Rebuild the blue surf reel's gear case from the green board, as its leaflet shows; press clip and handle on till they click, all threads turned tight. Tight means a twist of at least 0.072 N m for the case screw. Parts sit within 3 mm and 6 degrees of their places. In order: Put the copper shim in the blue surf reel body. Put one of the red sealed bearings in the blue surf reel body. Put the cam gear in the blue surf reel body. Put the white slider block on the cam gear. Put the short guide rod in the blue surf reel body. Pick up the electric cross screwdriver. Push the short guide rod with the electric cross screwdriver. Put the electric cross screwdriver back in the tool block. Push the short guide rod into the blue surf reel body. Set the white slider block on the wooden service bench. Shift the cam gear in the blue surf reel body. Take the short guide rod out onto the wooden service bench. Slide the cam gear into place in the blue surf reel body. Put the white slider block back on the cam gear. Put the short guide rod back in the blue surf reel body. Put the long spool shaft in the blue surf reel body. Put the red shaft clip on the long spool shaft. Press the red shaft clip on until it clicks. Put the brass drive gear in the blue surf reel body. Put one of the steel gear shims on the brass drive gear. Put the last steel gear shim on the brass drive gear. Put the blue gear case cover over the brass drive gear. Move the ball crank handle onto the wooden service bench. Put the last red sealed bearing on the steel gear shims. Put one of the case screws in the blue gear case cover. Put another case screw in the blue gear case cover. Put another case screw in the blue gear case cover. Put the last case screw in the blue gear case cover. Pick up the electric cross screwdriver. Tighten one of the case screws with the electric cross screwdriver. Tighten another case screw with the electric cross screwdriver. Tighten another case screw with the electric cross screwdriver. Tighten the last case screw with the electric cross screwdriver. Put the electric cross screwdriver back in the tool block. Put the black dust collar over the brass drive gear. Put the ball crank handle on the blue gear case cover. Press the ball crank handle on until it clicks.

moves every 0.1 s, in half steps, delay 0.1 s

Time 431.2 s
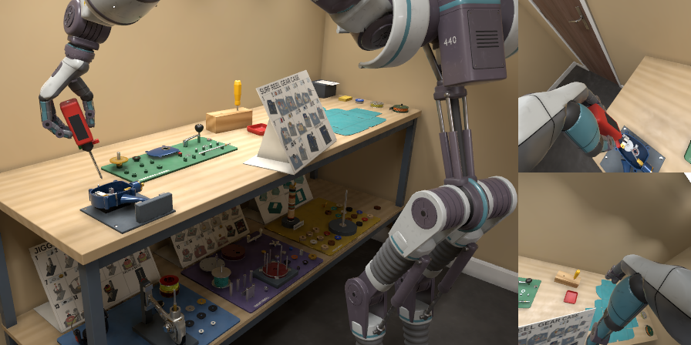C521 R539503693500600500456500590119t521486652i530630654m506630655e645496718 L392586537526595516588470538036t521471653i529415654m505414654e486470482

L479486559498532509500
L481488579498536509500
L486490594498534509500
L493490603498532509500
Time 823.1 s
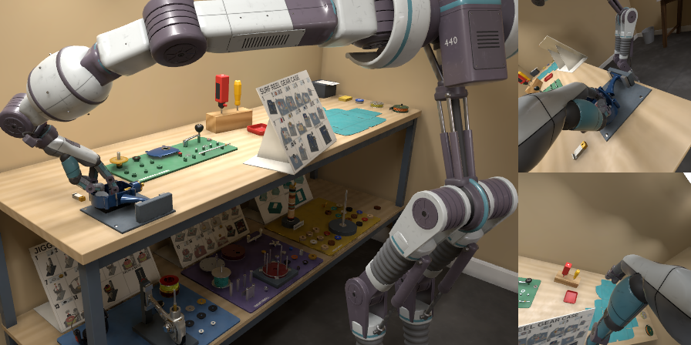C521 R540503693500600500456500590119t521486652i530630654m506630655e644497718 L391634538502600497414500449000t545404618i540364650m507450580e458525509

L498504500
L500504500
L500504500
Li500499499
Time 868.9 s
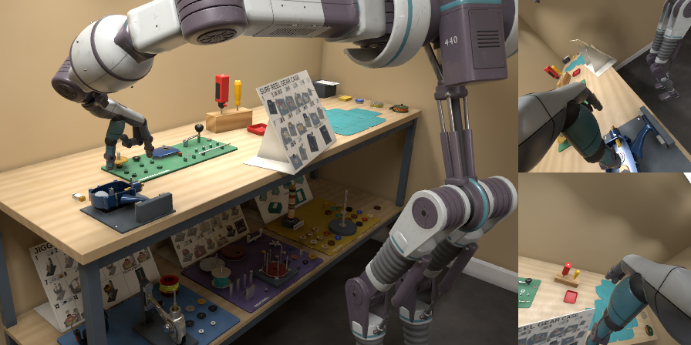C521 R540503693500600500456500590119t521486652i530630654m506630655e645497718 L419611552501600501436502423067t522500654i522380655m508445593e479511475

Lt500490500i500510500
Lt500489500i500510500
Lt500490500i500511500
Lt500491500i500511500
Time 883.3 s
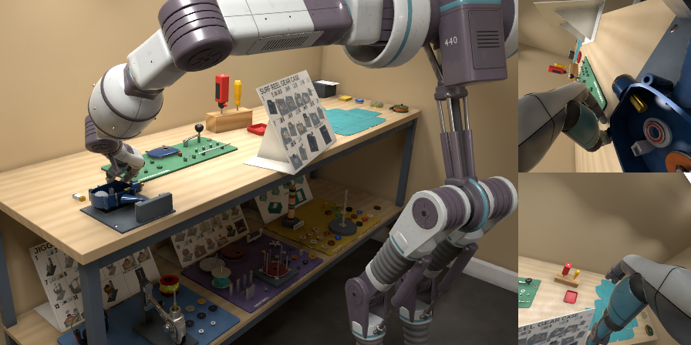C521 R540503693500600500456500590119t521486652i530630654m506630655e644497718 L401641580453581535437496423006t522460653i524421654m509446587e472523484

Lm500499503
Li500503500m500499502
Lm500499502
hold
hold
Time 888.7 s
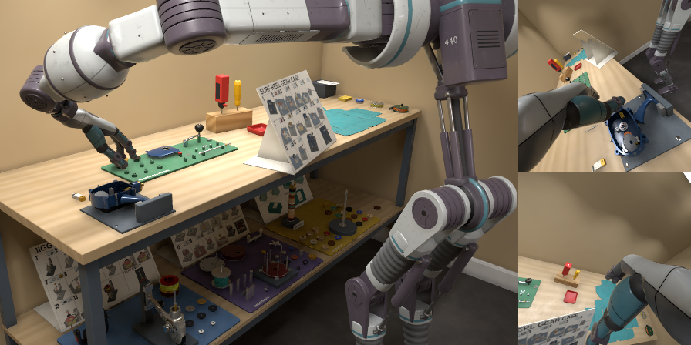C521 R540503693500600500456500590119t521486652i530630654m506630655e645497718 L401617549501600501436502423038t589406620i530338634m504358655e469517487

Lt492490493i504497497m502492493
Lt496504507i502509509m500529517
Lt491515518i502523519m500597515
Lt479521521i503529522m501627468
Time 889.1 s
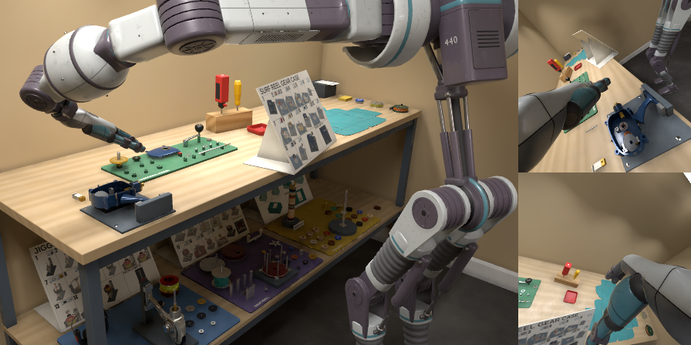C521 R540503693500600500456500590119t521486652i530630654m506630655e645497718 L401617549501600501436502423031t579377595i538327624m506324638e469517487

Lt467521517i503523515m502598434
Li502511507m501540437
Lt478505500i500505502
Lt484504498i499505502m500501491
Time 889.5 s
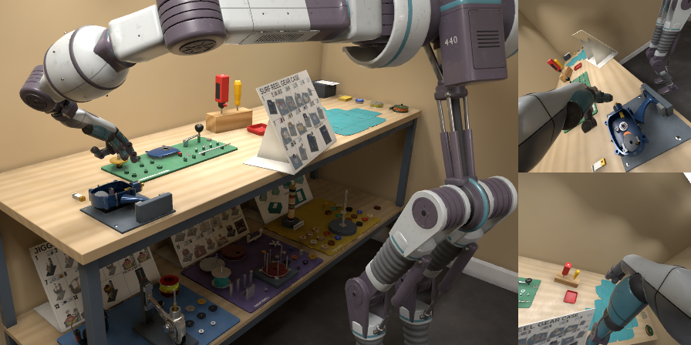C521 R540503693500600500456500590119t521486652i530630654m506630655e645497718 L401617549501600501436501423000t560398620i541356646m508451593e469517487

Lt493505494i499508503m500499493
Lt498512499
L498500498500502500500t499505499
L493498497500508500500t500504500
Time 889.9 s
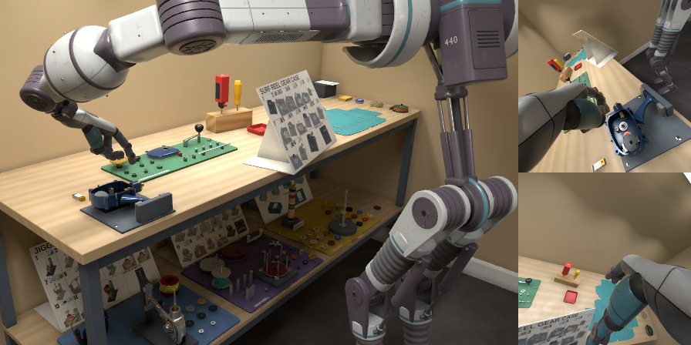C521 R540503693500600500456500590119t521486652i530630654m506630655e645497718 L401617549501600501436502423000t545401617i540363649m508450581e469517487

L491498494500512500500
L486498492500516500500
L480500490498520502500
L475500486498524502500
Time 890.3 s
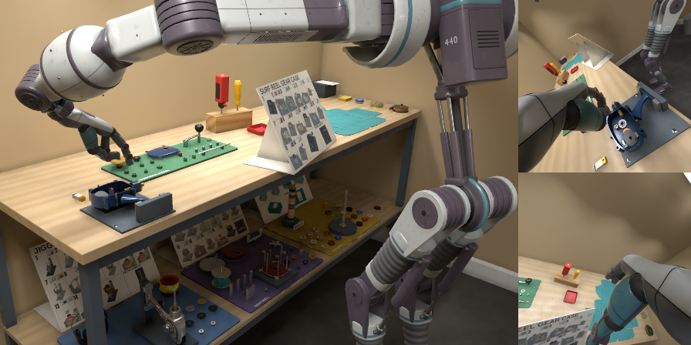C521 R540503693500600500456500590119t521486652i530630654m506630655e645497718 L399617548501600501430502429000t544404617i540364649m508450580e467518490

L472502481498526502500
L470506481498528500500
L468510482496530501500
L468514482496532503500
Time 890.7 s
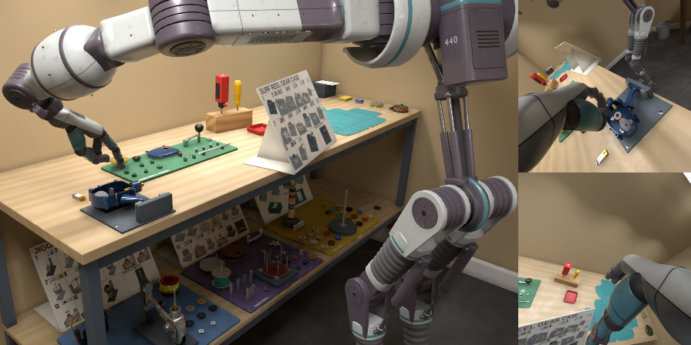C521 R540503693500600500456500590119t521486652i530630654m506630655e645497718 L393617544500600501417501444000t545404617i540364649m508450580e463520498

L470516483496532503500
L473520487496532503500
L478522492496532503500
L483524495496528503500
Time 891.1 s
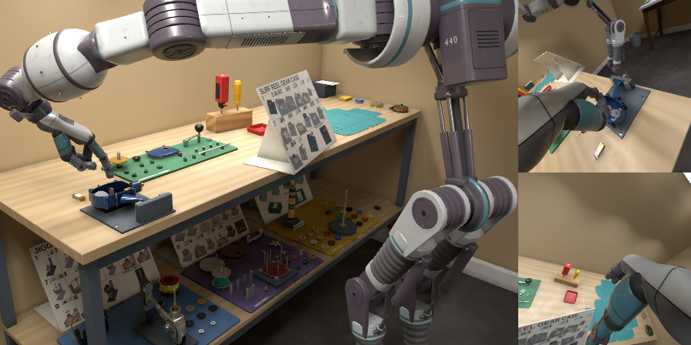C521 R540503693500600500456500590119t521486652i530630654m506630655e645497718 L386621541499600500406499465000t545404617i540364649m508450580e457523509

L486522501498524502500
L493520503498522502500
L497518507498518502500
L499514506498514502500
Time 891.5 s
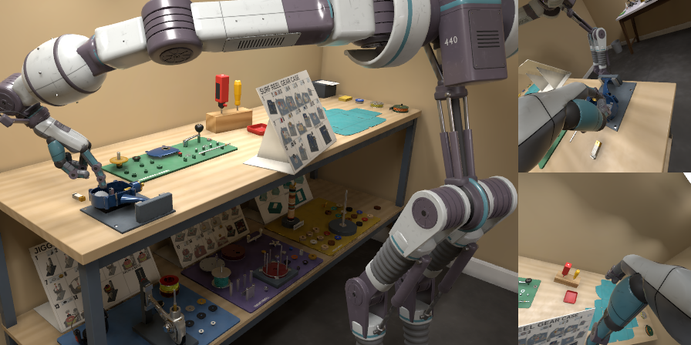C521 R540503693500600500456500590119t521486652i530630654m506630655e645497718 L383625540497600500401498484000t545404617i540364649m508450580e455526516

L499510504498508500500
L500506502498504500500
L500506502
hold
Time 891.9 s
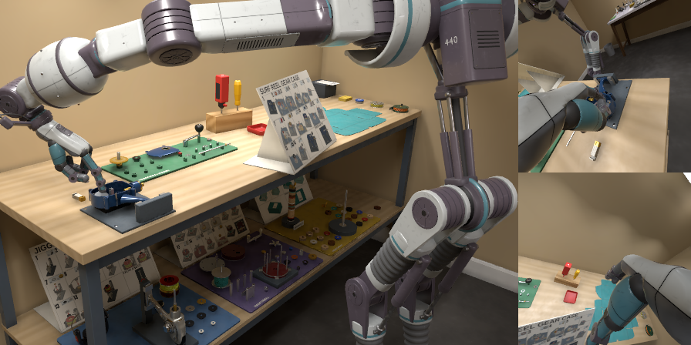C521 R540503693500600500456500590119t521486652i530630654m506630655e645497718 L383628541497600499400497491000t545404617i540364649m508450580e454527519

hold
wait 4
L500508500
L498516500
hold
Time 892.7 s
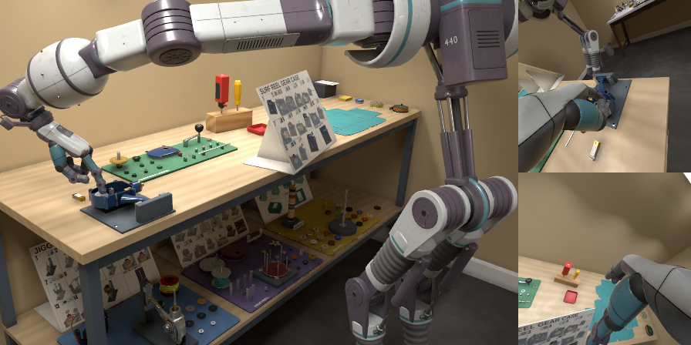C521 R540503693500600500456500590119t521486652i530630654m506630655e645497718 L383629541497600499400496491000t545404617i540364649m508450580e454528519

L500504498
hold
hold
hold
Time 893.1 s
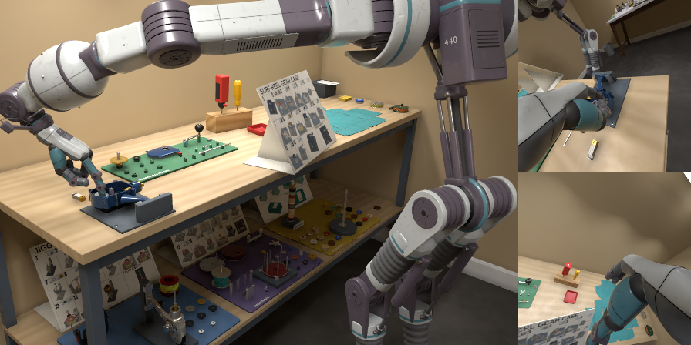C521 R540503693500600500456500590119t521486652i530630654m506630655e645497718 L383630541497600499400497491000t545404617i540364649m508450580e454528520

hold
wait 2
L500502500
L500504500
hold
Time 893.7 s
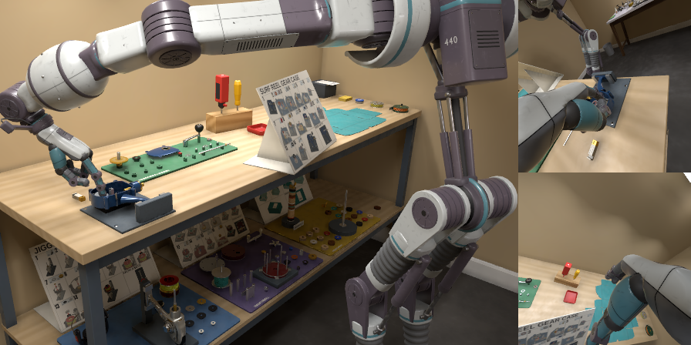C521 R540503693500600500456500590119t521486652i530630654m506630655e645497718 L383630541497600499400496491000t545404617i540364649m508450580e454528520

hold
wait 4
L500502500
hold
hold
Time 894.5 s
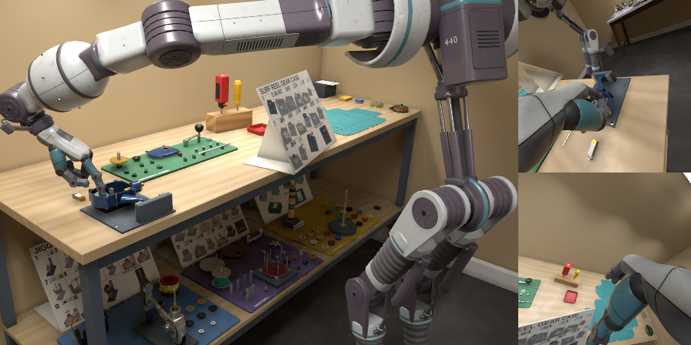C521 R540503693500600500456500590119t521486652i530630654m506630655e645497718 L383631541497600499400497491000t545404617i540364649m508450580e454529520

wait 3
L500502502
L500504502
hold
hold
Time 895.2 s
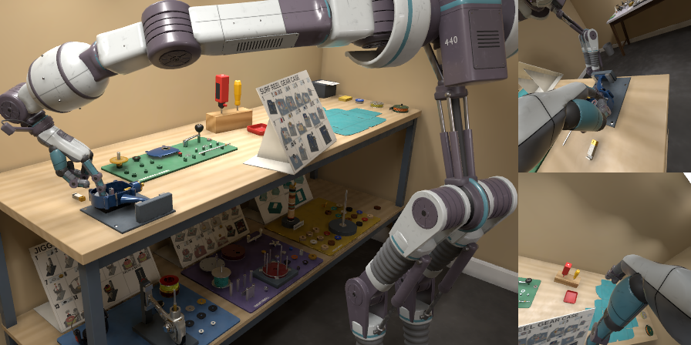C521 R540503693500600500456500590119t521486652i530630654m506630655e645497718 L383632542497600499400497491000t545404617i540364649m508450580e454529521

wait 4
L500502500
hold
hold
L498502500
hold
hold
Li499500501
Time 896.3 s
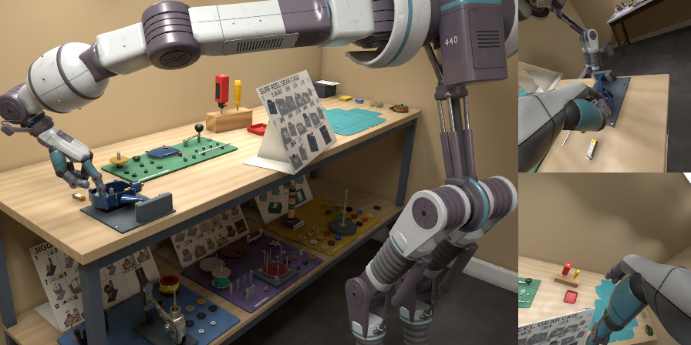C521 R540503693500600500456500590119t521486652i530630654m506630655e645497718 L383632542497600499400497491000t545404617i540363649m508450580e453529521

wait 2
Li499500500
L502502502i500499500
L503502504
hold
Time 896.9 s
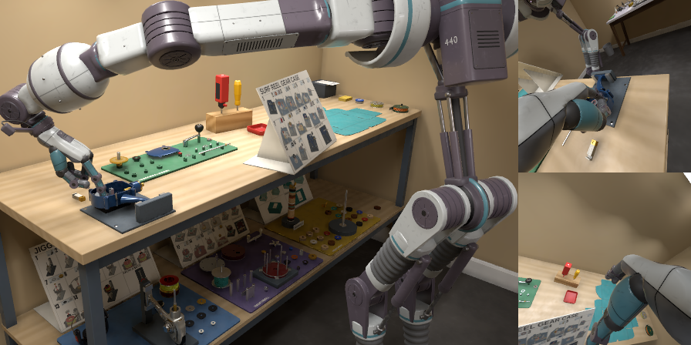C521 R540503693500600500456500590119t521486652i530630654m506630655e645497718 L383632542497600499400497491000t545404617i540362650m508450580e454529521

L500500502
Li499501500
hold
hold
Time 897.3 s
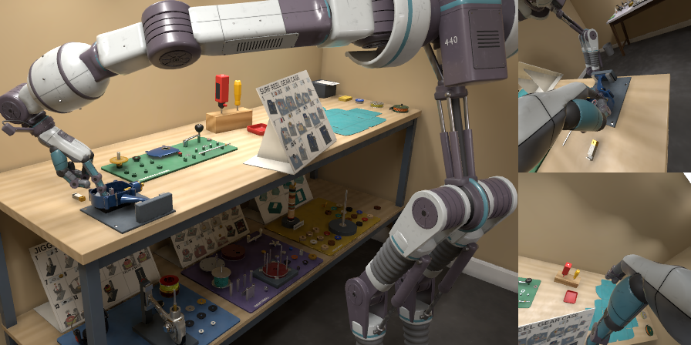C521 R540503693500600500456500590119t521486652i530630654m506630655e645497718 L383632542497600499400497491000t545404617i541362650m508450580e454529521

Li499500499
Li499501500
Li499503500
Li499504501
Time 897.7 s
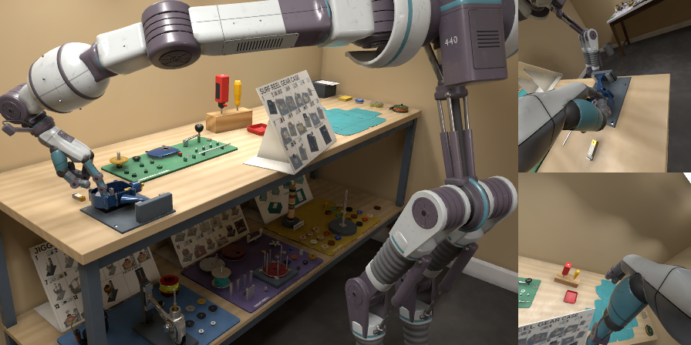C521 R540503693500600500456500590119t521486652i530630654m506630655e645497718 L383632542497600499400497491000t545404617i540362649m508450580e454529521

Li499504501
L500502502i499504501
L501502504
L501502504i499504501
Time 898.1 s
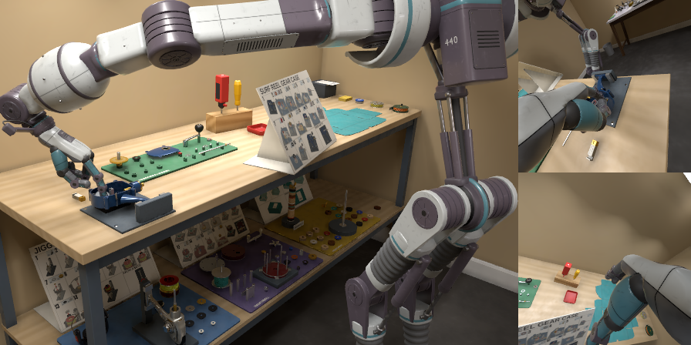C521 R540503693500600500456500590119t521486652i530630654m506630655e645497718 L384632542497600499400497491000t545404617i540365649m508450580e454529521

L501502504i499502501
hold
hold
Li498502501
hold
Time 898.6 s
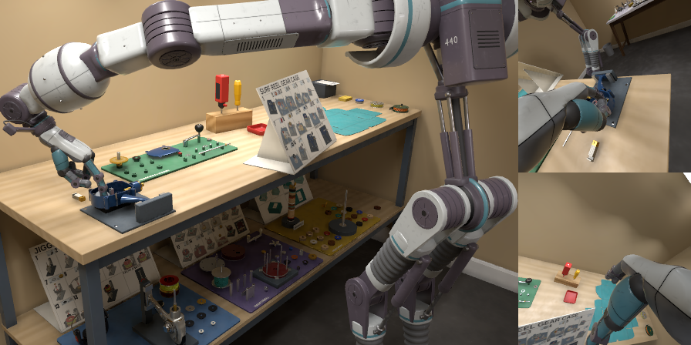C521 R540503693500600500456500590119t521486652i530630654m506630655e645497718 L384632542497600499400497491000t545404617i541365650m508450580e454529521

hold
L500502502i498503502
L501502504
L501502506i498502501
Li498500501
Li498499500
hold
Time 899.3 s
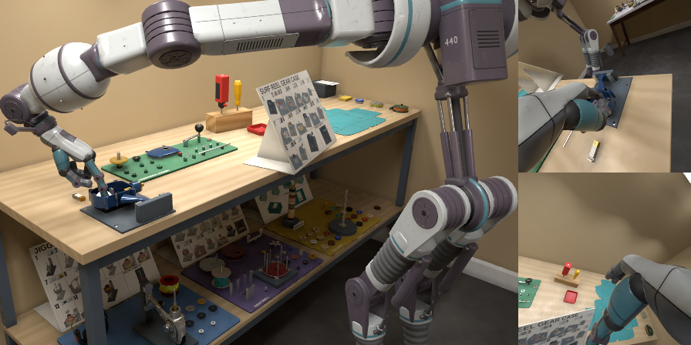C521 R540503693500600500456500590119t521486652i530630654m506630655e645497718 L384632543497600499400497491000t545404617i540366651m508450580e454529521

hold
Li499499500
Li499499499
Li499499499
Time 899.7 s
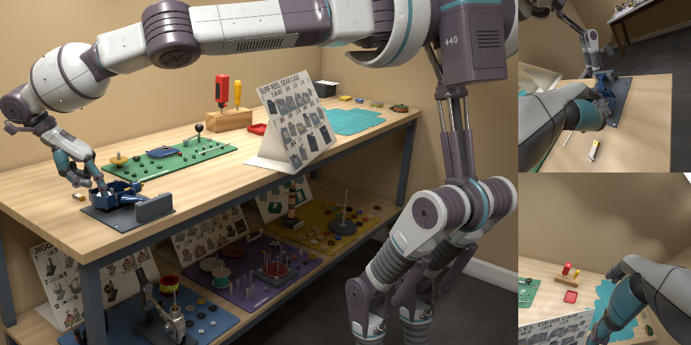C521 R540503693500600500456500590119t521486652i530630654m506630655e645497718 L384632543497600499400497491000t545404617i539365651m508450580e454529521

hold
Li500499499
hold
L500502502
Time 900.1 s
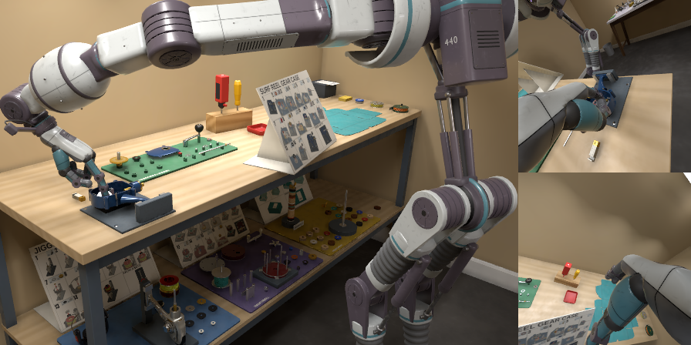C521 R540503693500600500456500590119t521486652i530630654m506630655e645497718 L384632543497600499400497491000t545404617i539364650m508450580e454529520

L501500504
L501500504
Li500501501
hold
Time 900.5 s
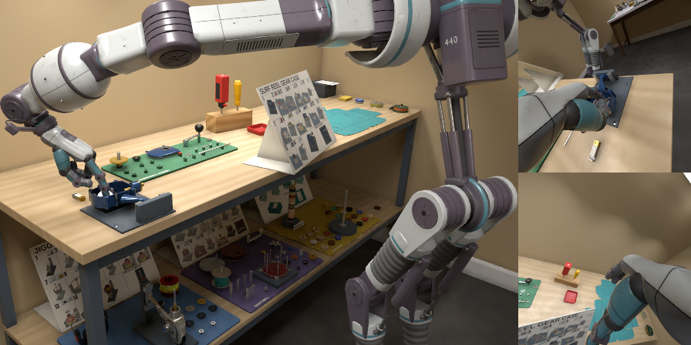C521 R540503693500600500456500590119t521486652i530630654m506630655e645497718 L384632544497600499400497491000t545404617i540364649m508450580e454529520

hold
hold
L500502502
hold
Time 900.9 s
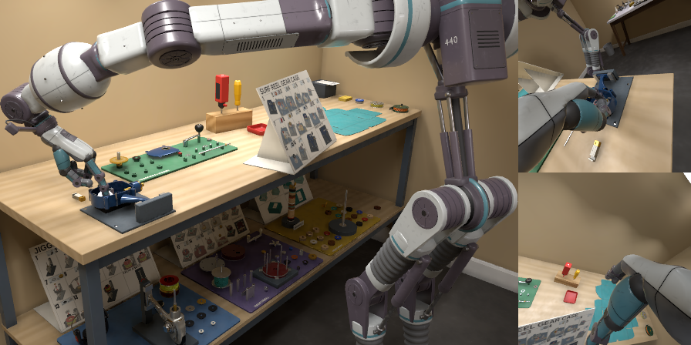C521 R540503693500600500456500590119t521486652i530630654m506630655e645497718 L384632544497600499400497491000t545404617i540364650m508450580e454529520

Li499500500
hold
hold
hold
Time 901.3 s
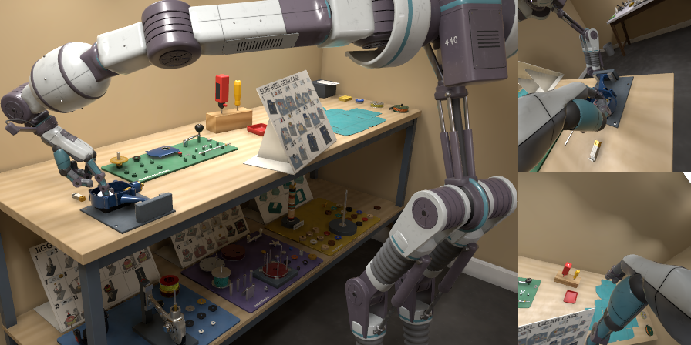C521 R540503693500600500456500590119t521486652i530630654m506630655e645497718 L385632544497600499400497491000t545404617i540364650m508450580e454529520

L500500502
L501500504
L501502504
hold
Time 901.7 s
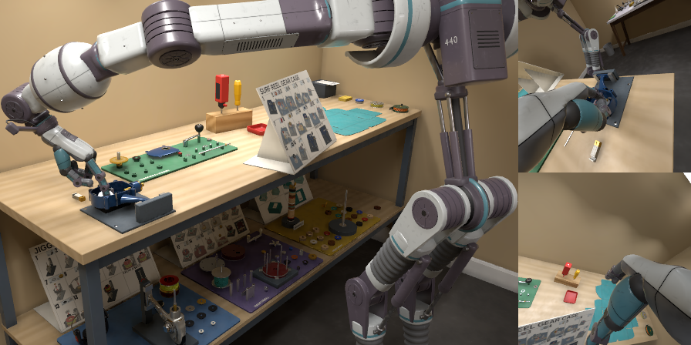C521 R540503693500600500456500590119t521486652i530630654m506630655e645497718 L385632544497600499400497491000t545404617i540364650m508450580e454529520

hold
hold
L500500500
hold
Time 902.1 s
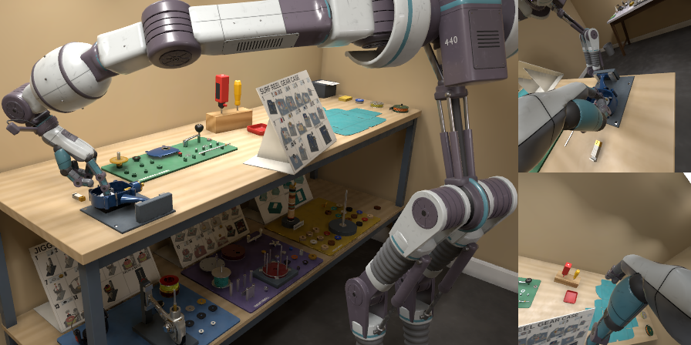C521 R540503693500600500456500590119t521486652i530630654m506630655e645497718 L385632545497600499400497491000t545404617i540363649m508450580e454529520

hold
L500500500i500501500
L500502502
L501502504
